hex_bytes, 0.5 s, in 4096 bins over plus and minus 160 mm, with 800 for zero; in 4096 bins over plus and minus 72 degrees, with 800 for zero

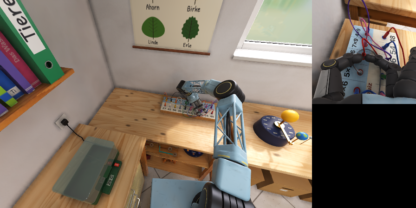R 426 863 834, 72 68 -10, -10 -5 -99, 4, tips 0 -16 158, 30 125 157, 0 11 162, -30 126 155. Base. Camera 932, 0 72 70, 100 0 0

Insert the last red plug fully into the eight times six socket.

7D080882B8037FE802FFF800800800800800800800800800800800800800800800
